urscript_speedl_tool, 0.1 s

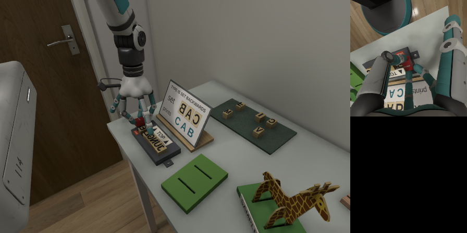R -152 425 552, -6 99 -16, 68 16 72, 27, tips 0 -21 146, 102 -33 138, 12 16 145, -13 20 147, -100 -32 140. Base. Camera 482, -4 61 79, 100 7 0

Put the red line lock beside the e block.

speedl(in_tool([-0.051, -0.010, 0.027, 0.00, 0.00, 0.00]), a=5)
rq_move(235)
set_thumb([0.000, 0.000, 0.000])
set_index([0.000, 0.000, 0.000])
set_middle([0.000, 0.000, 0.000])
set_ring([0.000, 0.000, 0.000])
set_little([0.000, 0.000, 0.000])
set_base([0.000, 0.000, 0.00])
